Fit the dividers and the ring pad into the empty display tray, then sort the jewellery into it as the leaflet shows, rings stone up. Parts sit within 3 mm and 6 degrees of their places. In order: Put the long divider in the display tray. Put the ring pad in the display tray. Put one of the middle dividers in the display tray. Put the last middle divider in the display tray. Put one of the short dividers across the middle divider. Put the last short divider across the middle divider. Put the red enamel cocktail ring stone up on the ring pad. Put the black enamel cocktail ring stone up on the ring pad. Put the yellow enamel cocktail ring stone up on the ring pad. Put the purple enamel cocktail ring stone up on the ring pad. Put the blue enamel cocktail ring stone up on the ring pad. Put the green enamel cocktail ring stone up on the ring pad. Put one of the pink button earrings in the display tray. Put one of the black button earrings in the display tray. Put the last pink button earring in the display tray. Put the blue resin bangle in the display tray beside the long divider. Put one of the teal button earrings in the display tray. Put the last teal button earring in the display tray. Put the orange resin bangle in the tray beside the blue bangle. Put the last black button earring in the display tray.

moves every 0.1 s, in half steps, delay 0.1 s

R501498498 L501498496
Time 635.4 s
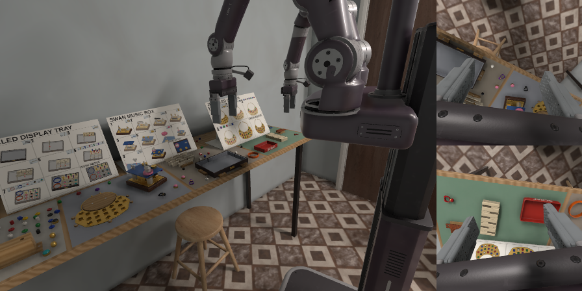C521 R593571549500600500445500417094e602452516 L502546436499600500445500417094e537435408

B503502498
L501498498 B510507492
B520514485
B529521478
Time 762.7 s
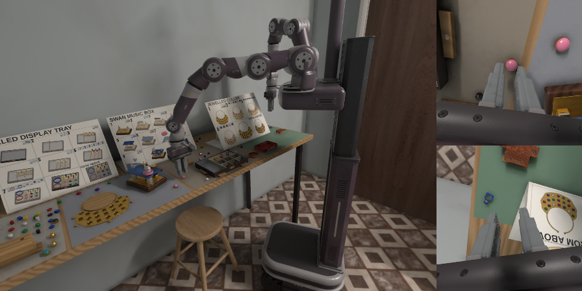C521 R587589629499600504443502418030e595464615 L449615475500600501422500438018e496507475

R528572562497574501500
R515584545496564499500
R503584524496546499500
R492576506500530500500
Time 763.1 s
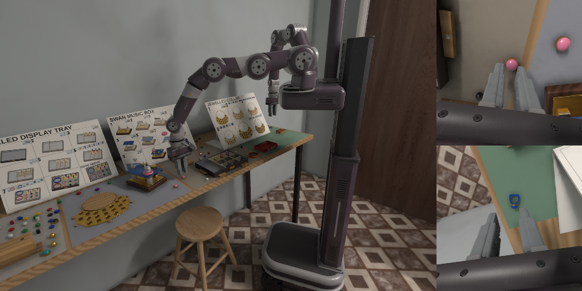C521 R592605641500600500410500456030e596482626 L449615475500600500422500438018e496507475

R489556494
R490536492502504501500
R496518494
hold
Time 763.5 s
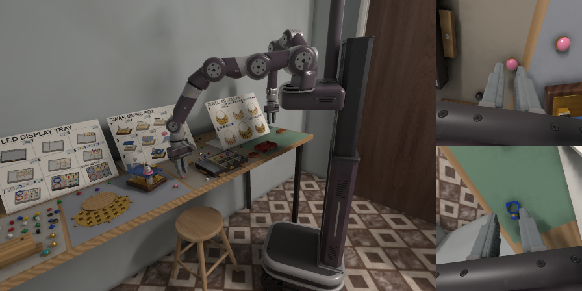C521 R589616641500600500406500465030e594490627 L449616475500600500422500438018e496507475

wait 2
R501498498
hold
R499498496
hold
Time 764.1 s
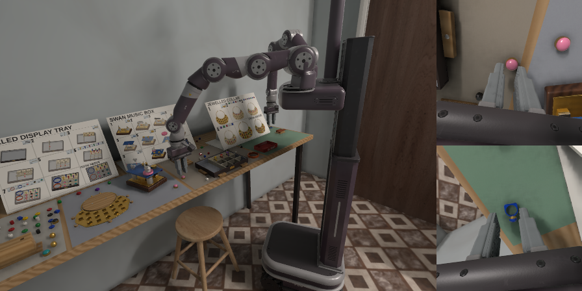C521 R589616640500600500407500464030e594490627 L449616475500600500422500438018e496507475

hold
hold
R501506496
R500512494
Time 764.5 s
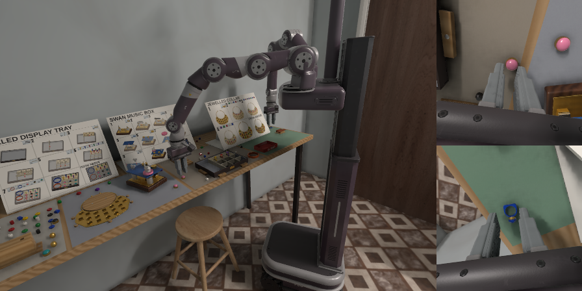C521 R589617640500600500407500464030e593491627 L449615475500600500422500438018e496507475

R500518494
R499522496500502500500
R501522496
R503516499
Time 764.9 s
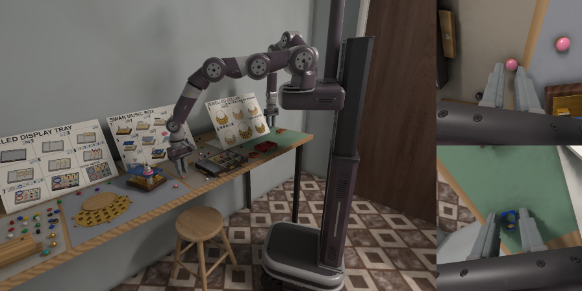C521 R589621639500600500406500465030e593495627 L449616475500600500422500438018e496507475

R503508499
hold
hold
R501498498500500500470
hold
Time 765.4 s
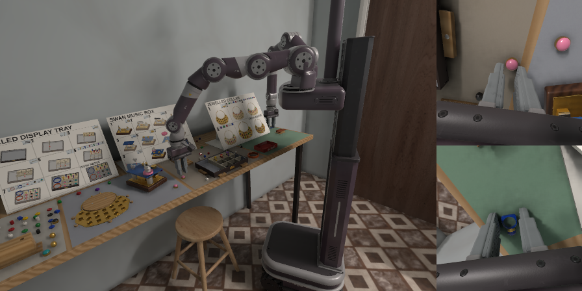C521 R589623639500600500406500465030e593496628 L449615475500600500422500438018e496507475

hold
hold
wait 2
R503476499
R503448499
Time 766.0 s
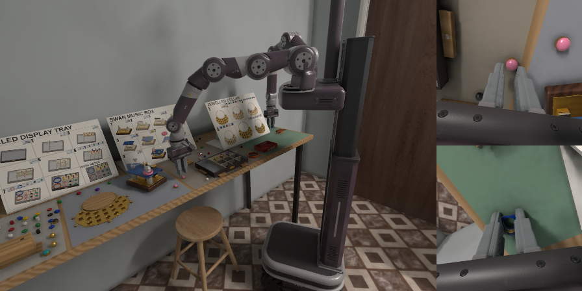C521 R589621639500600500406500465020e593494627 L449616475500600500422500438018e496507475

R503422499
R501404498
R500396500497506501500
R497392503497512501500
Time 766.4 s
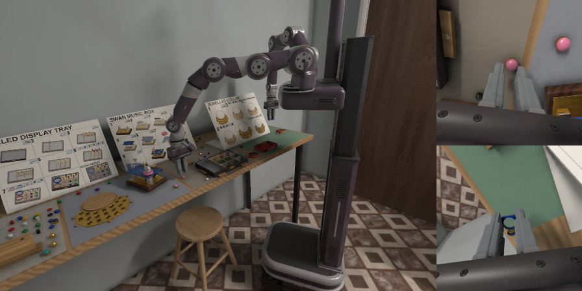C521 R589602639500600501406500467020e594476623 L449616475500600500422500438018e496507475

R493394508498526499500
R489394513498540499500
R486396518498552499500
R482398522497564501500
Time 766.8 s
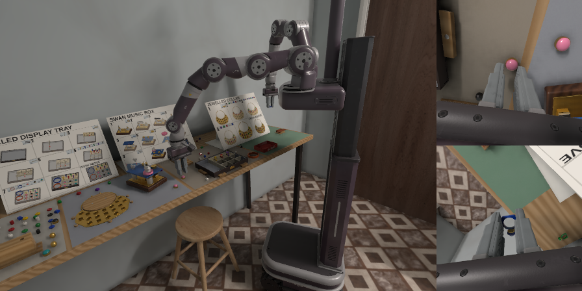C521 R586579642500600501400500494020e596458614 L449616475500600500422500438018e496507475

R479410525497574501500
R476422528497580501500
R475438530500582500500
R475454532500584500500
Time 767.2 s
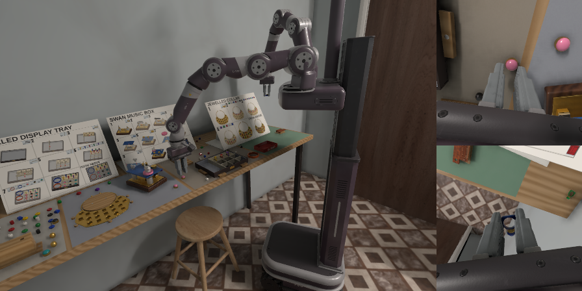C521 R581562648500600500413500549020e597450608 L449615475500600500422500438018e496507475

R474474529499584502500
R474490529499584502500
R475508530499584502500
R477526530502584501500
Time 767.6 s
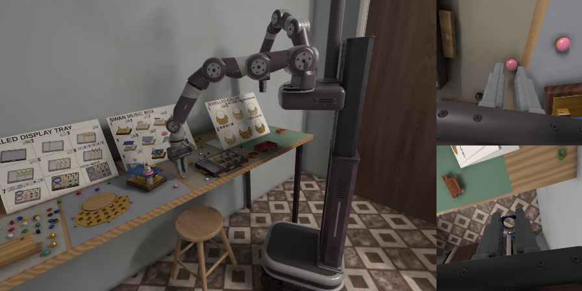C521 R576560655500600499459501591020e594452611 L449616475500600500422500438018e496507475

R475546530502584501500
R475560530501582503500
R478576529501576503500
R479588527502572501500
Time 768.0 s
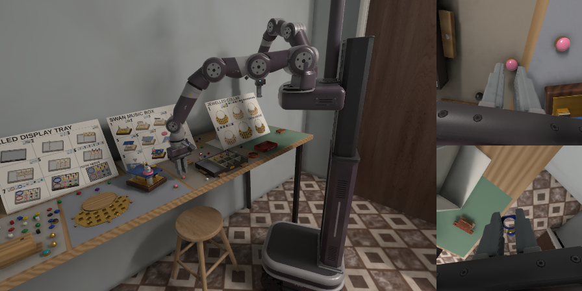C521 R570573661500600499519501598020e589464619 L449616475500600500422500438018e496507475

R482598522502562501500
R486602518502552501500
R490604511504538501500
R494606506504524501500
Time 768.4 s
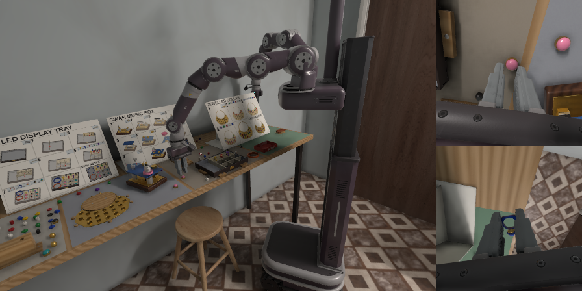C521 R567595666500600499555501583020e584483627 L449615475500600500422500438018e496507475

R497602503502512501500
R500598500
R501586498
R503566499
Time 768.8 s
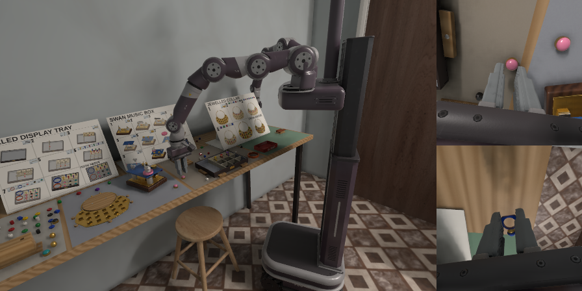C521 R566616666501600499560501580020e583502630 L449615475500600500422500438018e496507475

R503540499
R501524496
hold
hold
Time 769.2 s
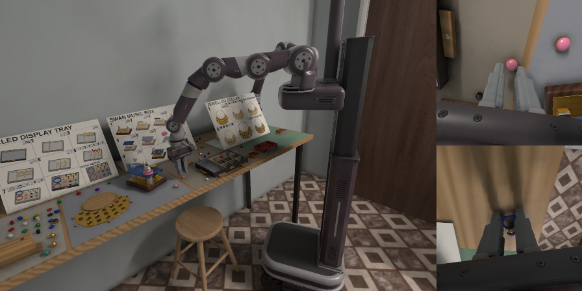C521 R566623666500600500560500580020e583508630 L449615475500600500422500438018e496507475

R503498499
hold
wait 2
R501498498502500501510
R501498498502500501508
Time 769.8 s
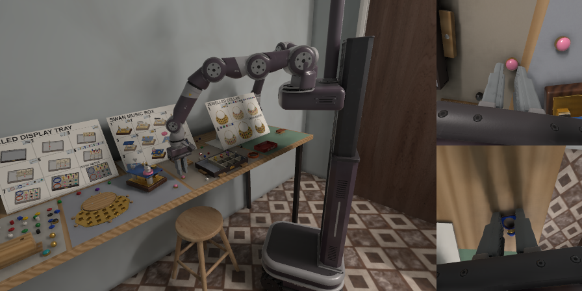C521 R566623666500600500560500580025e583507630 L449615475500600500422500438018e496507475

hold
hold
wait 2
R503484499
R503466499499498502500
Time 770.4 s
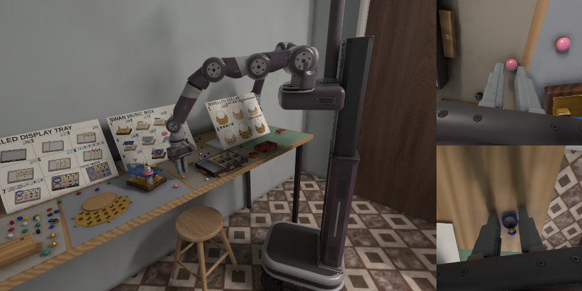C521 R566623666500600500560500580028e583506630 L449615475500600500422500438018e496507475

R501442498499488504500
R501422496499476508500
R501410496502458513500
R501410496503442518492
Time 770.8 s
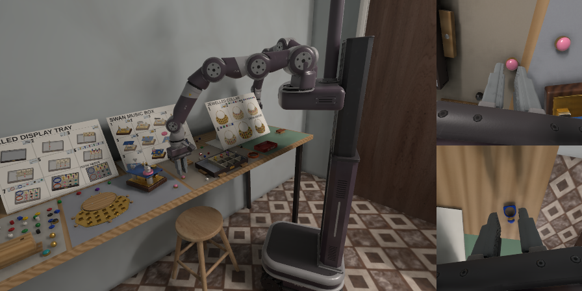C521 R566609666495600500549502587028e585491629 L449616475500600500422500438018e496507475

R502422494506434521500
R501434496509430524500
R501444496515428524500
R501452496520430523500
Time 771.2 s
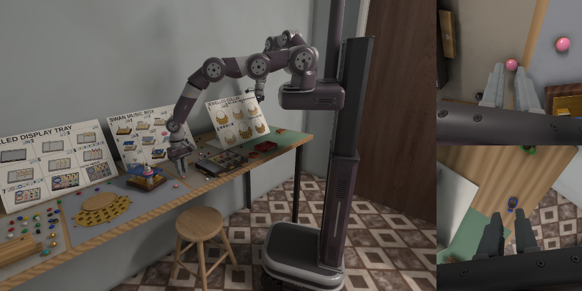C521 R566593665479598501501499600020e592479626 L449615475500600500422500438018e496507475

R499462496524434523500
R501468498529434522500
R503472499534434519500
R501478496537436516500
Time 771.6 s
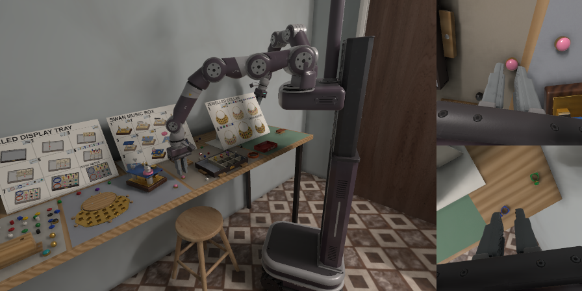C521 R566586665462592505455477586020e599476621 L449616475500600500422500438018e496507475

R501486496540438513500
R503492499545440511500
R504498499550442508500
R503504499551444506500
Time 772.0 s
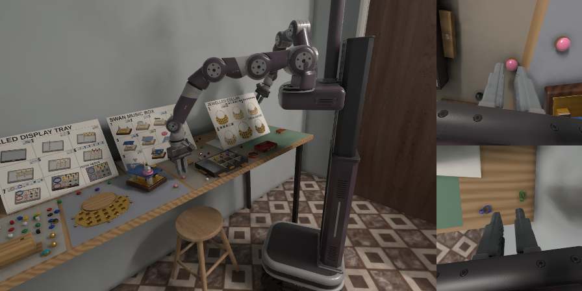C521 R566583665450585513427450547020e604480615 L449615475500600500422500438018e496507475

R503510497552444500500
R505516497556446497500e513538473 Le502502501
R506524500557448493500
R506530500558450490500e504532493
